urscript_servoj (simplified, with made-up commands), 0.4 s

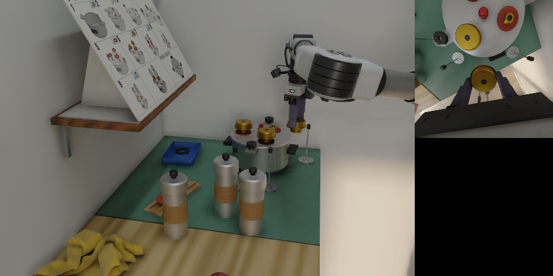R joints -42 101 86 119 79 88 -66, 640 -133 189, 0 0 -100, -20 -98 0, 52. Torso joints 668. Base. Camera 466 1092 633, 33 -86 -38, -94 -35 -1
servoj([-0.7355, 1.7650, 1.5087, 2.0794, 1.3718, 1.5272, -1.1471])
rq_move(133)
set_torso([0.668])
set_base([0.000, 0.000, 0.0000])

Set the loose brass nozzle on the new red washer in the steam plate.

servoj([-0.5050, 1.8404, 1.5771, 1.8302, 1.3088, 1.4922, -1.9829])
rq_move(156)
set_torso([0.667])
set_base([0.000, 0.000, 0.0001])
